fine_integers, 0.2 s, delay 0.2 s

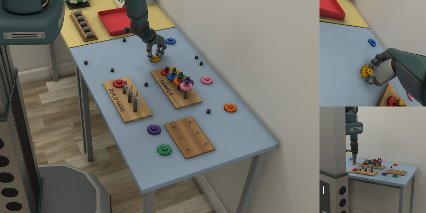R 497 371 22, 0 0 -100, 78 63 0, 30, tips 15 24 124, 24 69 125, 6 69 125. Base. Camera 280 -1133 1096, 12 73 -67, 99 -12 6
49682,37069,2225,13535,28321,36,2970,1488,2446,12415,2367,6891,12501,624,6940,12497,0,0,0

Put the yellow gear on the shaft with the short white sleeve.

49680,37067,2221,13538,28311,36,2571,1489,2394,12419,2367,6491,12501,622,6274,12501,2,0,-1
